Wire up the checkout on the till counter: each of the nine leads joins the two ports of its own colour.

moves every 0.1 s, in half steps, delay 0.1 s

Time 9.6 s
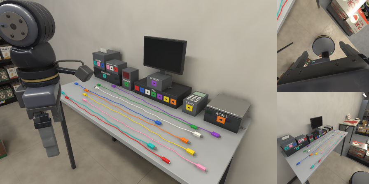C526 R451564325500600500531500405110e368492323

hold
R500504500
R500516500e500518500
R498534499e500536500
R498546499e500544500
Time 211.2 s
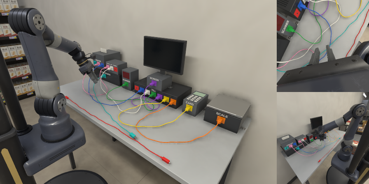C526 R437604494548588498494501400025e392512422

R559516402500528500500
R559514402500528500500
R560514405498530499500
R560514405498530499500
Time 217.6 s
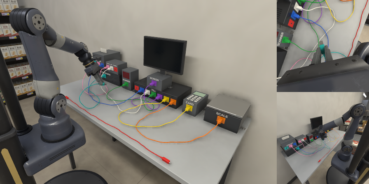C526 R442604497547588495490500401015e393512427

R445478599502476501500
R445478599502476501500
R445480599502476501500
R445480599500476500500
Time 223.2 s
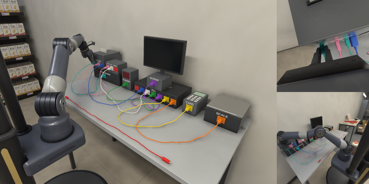C526 R406603606531589533574499432015e390550503

R513498512
R508498506
R501498498
R498496493
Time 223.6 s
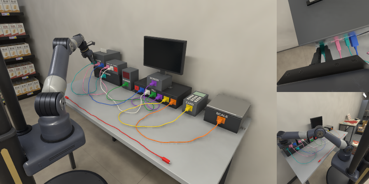C526 R406603606531589534574500432015e390548501

R497496490
R499496492
hold
hold
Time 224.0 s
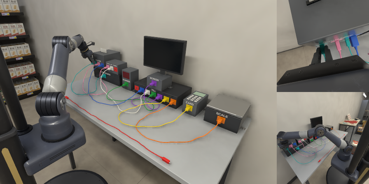C526 R406604606532588536574501433015e390546500

R499496494500500500510
R501496496500500500511
R500496497
hold
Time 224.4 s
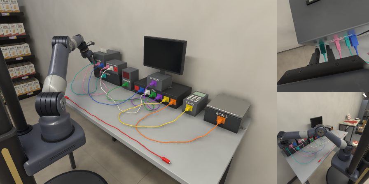C526 R405603606532588536574501433026e390546500

R500496497
R498490493
R486468479
R471450463500496500500
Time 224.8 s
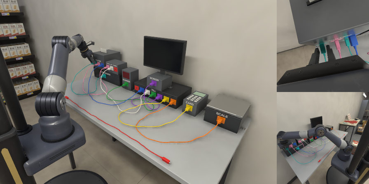C526 R405602605532588536574501433026e390546500

R459446439500484500500
R453460417500470500497
R451476403500460500500
R452494398499454502500
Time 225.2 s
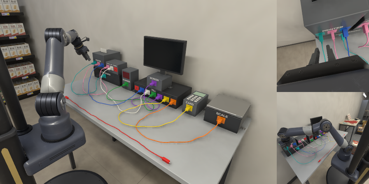C526 R396592591526587541584501445023e388528480

R456508396499452502500
R461516393498452499500
R467524395498452499500
R472530394499454502500
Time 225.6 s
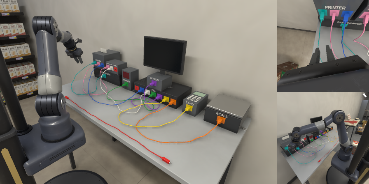C526 R387594571512587547597500475023e389519463

R478538396499456502500
R481540396497454500500
R481542396497456500500
R481540396500456500500
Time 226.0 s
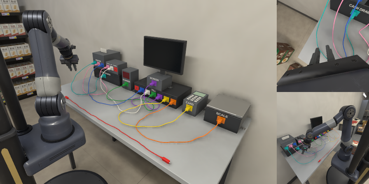C526 R381602548495588548600500510023e392513445

R482542394500454500500
R484544395498454499500
R490552400498450499500
R497560408498448499500
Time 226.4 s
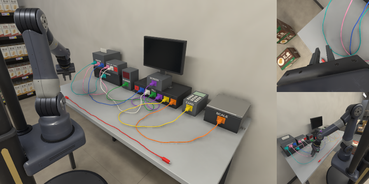C526 R376613523478588543589499546023e393512429

R507560430500454500500
R514556455500462500500
R512540477498474499500
R508522489498486499500
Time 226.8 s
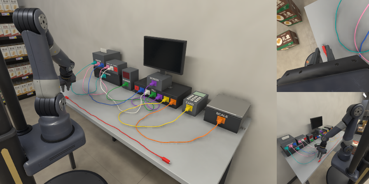C526 R377624510467588535571499570023e394512432

R504508495500494500500
hold
R503500500
hold
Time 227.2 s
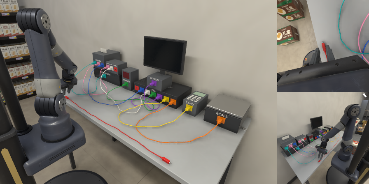C526 R378628509465588532567500575023e394512436

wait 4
R500500500
hold
R502500501
hold
hold
